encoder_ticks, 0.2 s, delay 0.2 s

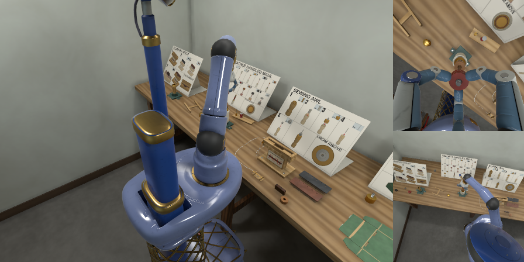R joints -37 29 5 85 0 58 120, 459 361 1026, 7 12 -99, 20 -97 -10, 30, tips 0 -23 131, 20 11 132, -19 11 131. Torso joints 534. Base. Camera -375 -538 1659, 45 66 -60, 81 -58 -3
1624,2376,2109,3016,2044,2713,3417,30,0,-23,131,20,11,132,-19,11,131,534,0,0,2048

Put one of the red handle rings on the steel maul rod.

1621,2412,2104,3071,2043,2620,3415,15,0,-19,129,12,7,128,-10,7,125,534,0,0,2048
